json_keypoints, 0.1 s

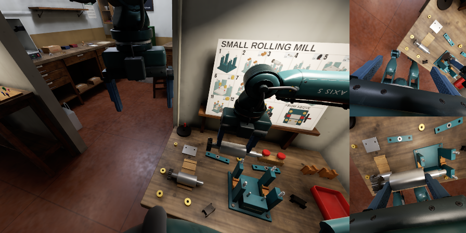R 360 -225 226, 0 0 -100, -40 -92 0, 76. L 392 30 377, 0 -1 -100, 0 -100 1, 110. Base. Camera 116 -11 548, 78 -9 -61, -12 -99 0
{"right": {"points": [359.5, -225.3, 345.7, 378.7, -181.6, 225.6, 340.4, -269.3, 225.7]}, "left": {"points": [391.4, 30.4, 497.3, 391.7, -35.3, 377.7, 391.6, 94.7, 377.0]}, "base": [0.0, 0.0, 0.000]}

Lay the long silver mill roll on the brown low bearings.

{"right": {"points": [327.5, -270.0, 345.4, 344.8, -230.6, 225.5, 310.4, -309.2, 225.4]}, "left": {"points": [390.5, 30.5, 497.6, 390.9, -35.1, 377.9, 390.9, 94.9, 377.3]}, "base": [0.0, 0.1, 0.000]}
